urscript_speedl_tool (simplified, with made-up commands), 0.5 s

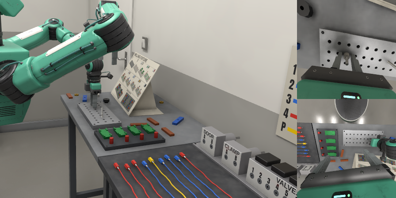R -165 238 1350, 0 100 0, -58 0 81, 110. L -254 510 1542, 0 100 0, 41 0 -91, 30. Base. Camera 549, 2 29 96, 100 -6 0

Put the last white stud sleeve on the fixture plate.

right: speedl(in_tool([0.029, 0.009, -0.034, 0.00, 0.00, 0.00]), a=5)
right: rq_move(0)
left: speedl(in_tool([0.000, 0.000, -0.052, 0.00, 0.00, 0.00]), a=5)
left: rq_move(184)
set_base([0.000, 0.000, 0.000])
